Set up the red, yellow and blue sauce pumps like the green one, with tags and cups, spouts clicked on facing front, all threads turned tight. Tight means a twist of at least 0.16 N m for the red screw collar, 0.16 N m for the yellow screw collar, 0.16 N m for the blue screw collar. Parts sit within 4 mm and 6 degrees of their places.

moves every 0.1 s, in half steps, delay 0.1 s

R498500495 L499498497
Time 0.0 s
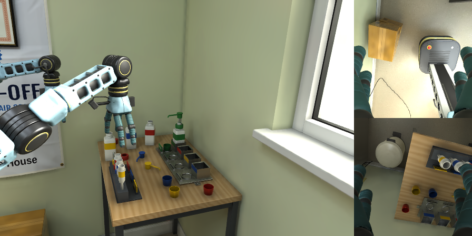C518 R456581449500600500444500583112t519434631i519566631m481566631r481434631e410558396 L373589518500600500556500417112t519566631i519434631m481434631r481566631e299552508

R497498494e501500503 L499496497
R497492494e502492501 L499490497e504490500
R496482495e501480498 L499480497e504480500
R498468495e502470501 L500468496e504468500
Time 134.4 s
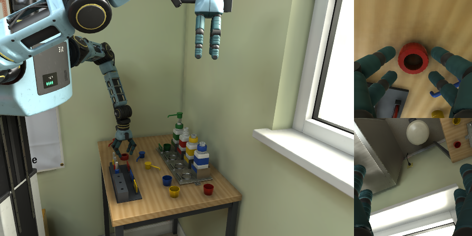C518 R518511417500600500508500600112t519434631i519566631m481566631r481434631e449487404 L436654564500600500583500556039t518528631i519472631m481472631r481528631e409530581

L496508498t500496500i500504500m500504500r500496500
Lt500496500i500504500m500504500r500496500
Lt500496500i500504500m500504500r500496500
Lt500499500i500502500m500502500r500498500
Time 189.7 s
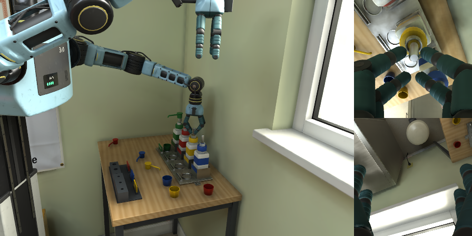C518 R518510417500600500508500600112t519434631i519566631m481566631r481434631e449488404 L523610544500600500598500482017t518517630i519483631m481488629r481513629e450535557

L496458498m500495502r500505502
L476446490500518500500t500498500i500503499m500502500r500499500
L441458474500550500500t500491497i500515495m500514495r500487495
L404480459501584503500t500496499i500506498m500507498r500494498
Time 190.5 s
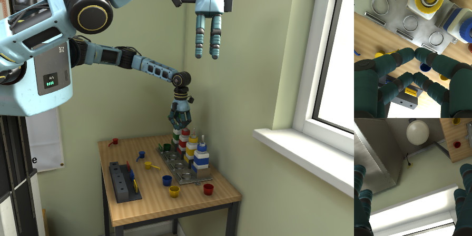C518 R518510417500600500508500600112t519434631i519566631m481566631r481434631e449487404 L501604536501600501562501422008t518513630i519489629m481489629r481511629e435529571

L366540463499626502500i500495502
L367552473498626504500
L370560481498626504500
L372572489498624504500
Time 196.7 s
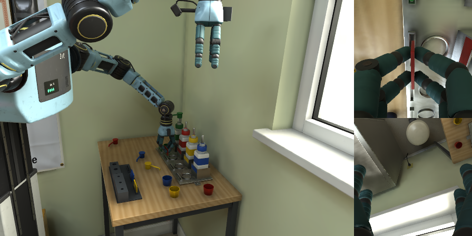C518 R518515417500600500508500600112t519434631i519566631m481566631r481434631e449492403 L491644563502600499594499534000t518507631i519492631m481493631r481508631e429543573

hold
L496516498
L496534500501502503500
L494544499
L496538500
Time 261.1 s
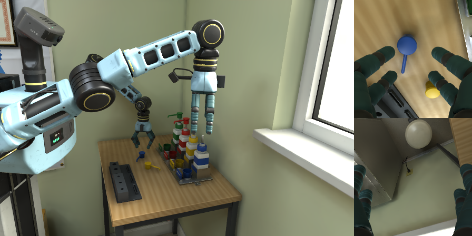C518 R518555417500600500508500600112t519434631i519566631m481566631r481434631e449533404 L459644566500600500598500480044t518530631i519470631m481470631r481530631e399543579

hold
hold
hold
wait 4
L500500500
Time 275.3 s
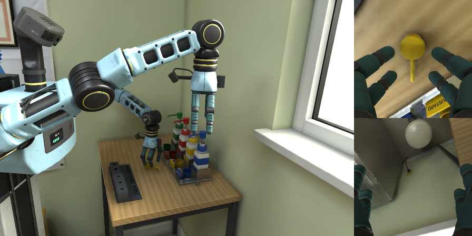C518 R518555417500600500508500600112t519434631i519566631m481566631r481434631e449532404 L474652538500600500544500590044t518530631i519470631m481470631r481530631e415571580

L496520498t500483496i500526492m500526492r500474492
Lt500496500i500504500m500505500r500495500
Lt500497501i500502501m500503501r500498501
Lt500490498i500514496m500510497r500490497
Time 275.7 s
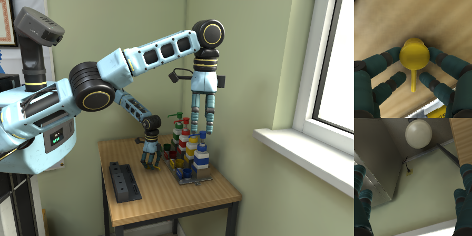C518 R518555417500600500508500600112t519434631i519566631m481566631r481434631e449532404 L474655538500600500544500590026t518522630i519480629m481485629r481515628e416572580

Lt500475488i500537479m500534480r500467480
Lt500465479i500548462m500545463r500455463
Lt501471484i500543470m500531476r500469477
Lt501477489i500537477m500525483r500476484
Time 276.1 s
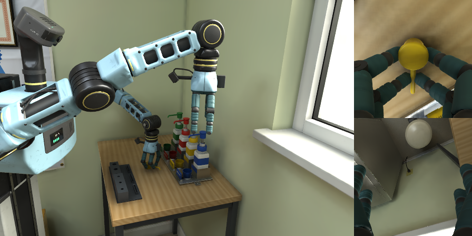C518 R518555417500600500508500600112t519434631i519566631m481566631r481434631e449532404 L474655538500600500544500590020t518518629i519482630m481492627r481508626e416572580

Lt501480491i500534480m500522486r500479488
Lt500482492i500532482m500520488r500481489
L498496499t500483493i500530484m500518490r500483491
L498490499m500517490
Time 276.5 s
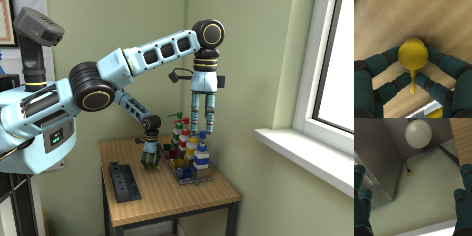C518 R518555417500600500508500600112t519434631i519566631m481566631r481434631e449532404 L474655538500600500544500590021t519519629i519482630m481492627r481509627e416572580

L498476499500504500500r500483491
L504438500500522500500
L515400501500546500500t500483493
L536372505500578500500
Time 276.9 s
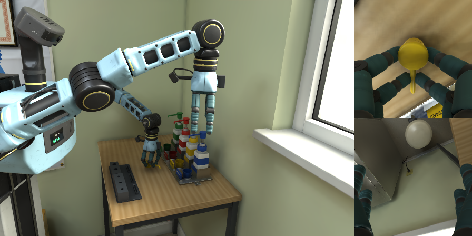C518 R518555417500600500508500600112t519434631i519566631m481566631r481434631e449532404 L474650538500600500549500587021t519519629i519482630m481491627r481509627e414570580

L556364509500604500500
L578372511500624500500
L592386514500632500500
L598394515500636500500e577500473
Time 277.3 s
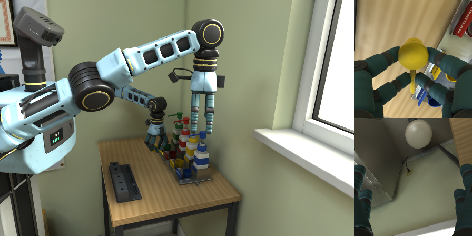C518 R518555417500600500508500600112t519434631i519566631m481566631r481434631e449533404 L484629540500600500588500547021t518519629i519482630m481491627r481509627e419569579

L600398516500638500500
L600398516501638498500
L598400515501638498500
L598400515501638498500
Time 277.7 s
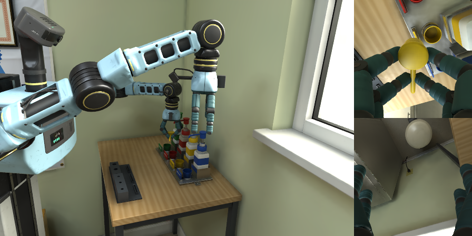C518 R518555417500600500508500600112t519434631i519566631m481566631r481434631e449532404 L500613543499600499596500472021t518519629i519482630m481492627r481509627e433568573

L598402515501636498500
L586412513501622498500
L571428510501600498500
L543452504502564496500
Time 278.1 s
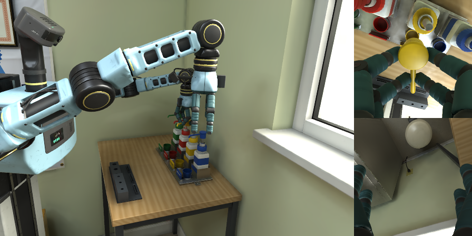C518 R518555417500600500508500600112t519434631i519566631m481566631r481434631e449532404 L516598546499600499553500415021t518519629i519482630m481492627r481509627e446564563

L521474502502534496500i500531483
L504490500
hold
hold
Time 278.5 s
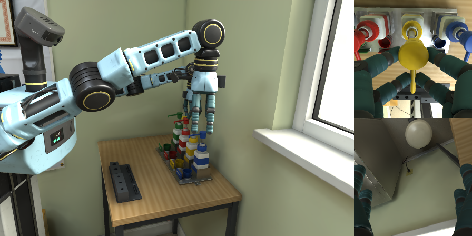C518 R518555417500600500508500600112t519434631i519566631m481566631r481434631e449532404 L520593547500600500533500406021t518519629i519482630m481492627r481509627e448562561

hold
L496520498503498499500
L496542500
L495558502503498499500
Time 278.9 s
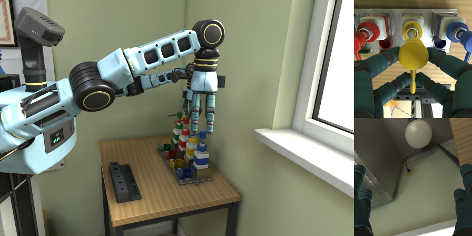C518 R518555417500600500508500600112t519434631i519566631m481566631r481434631e449532404 L520595547500600500534500406021t518519629i519482630m481492627r481509627e448563561

L495556502503498499500
L496548500
L496538498i500532482
L496524498
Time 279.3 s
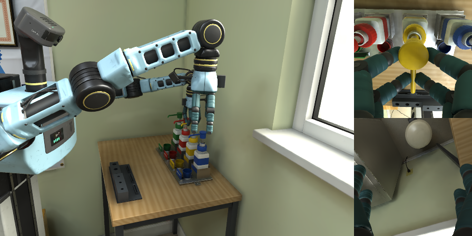C518 R518555417500600500508500600112t519434631i519566631m481566631r481434631e449532404 L520604547500600502535502406021t518519629i519482630m481492627r481509627e446567563

hold
L496502498
hold
Lt500482493i500532481m500518490r500482490
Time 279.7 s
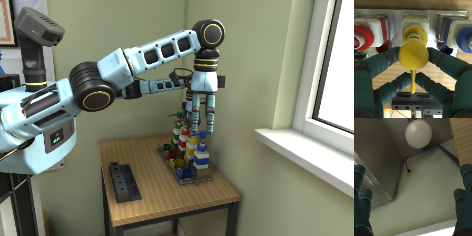C518 R518555417500600500508500600112t519434631i519566631m481566631r481434631e449532404 L520606547501600502535502406021t518519629i519482630m481492627r481509627e446567563

hold
Lt500490497i500518493m500510496r500491496
L496496498t501500500i500499500m500499500r500501500
Lt500502500i500498500m500498500r500502500
L498496499t500504500i500496500m500496500r500504500
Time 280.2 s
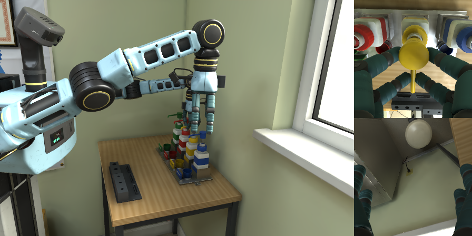C518 R518555417500600500508500600112t519434631i519566631m481566631r481434631e449532404 L520606547501600502535501406024t518521630i519480630m481490627r481511627e446567563

Lt500507500i500494500m500488501r500511501
Lt500508501i500493501m500485503r500514503
L497490496t500503501m500487503r500513503
L497480496t500501501m500491502
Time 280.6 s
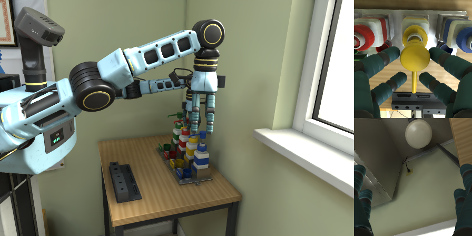C518 R518555417500600500508500600112t519434631i519566631m481566631r481434631e449532404 L520606548501600502535501406037t518528630i519474630m481479629r481521629e446567563

L497468496m500495501r500505501
L496460498497500501500
L498464499t500496501i500504501m500504501r500496501
L498478499497500501500t500496500i500505500m500504500r500496500
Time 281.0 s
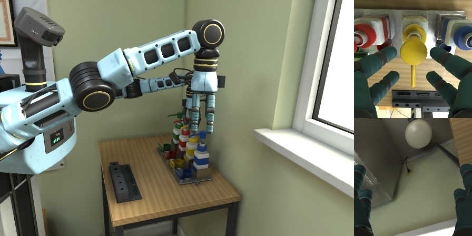C518 R518555417500600500508500600112t519434631i519566631m481566631r481434631e449532404 L520601547500600501535501406039t518528631i519472631m481473631r481527631e447565562

Lt500495500m500504500r500496500
Lt500495500i500506500m500505500r500495500
Lt500495500i500505500
Lt500495500i500505500m500504500r500496500
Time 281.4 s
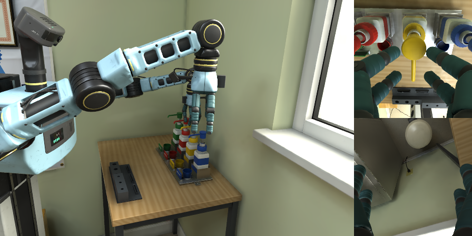C518 R518555417500600500508500600112t519434631i519566631m481566631r481434631e449532404 L520600548500600500535500406027t518522631i519478631m481478631r481522631e447565562

Lt500495500i500505500m500505500r500496500
Lt500495500i500505500r500496500
Lt500495500i500505500m500504500r500496500
Lt500495500i500505500m500504500r500496500
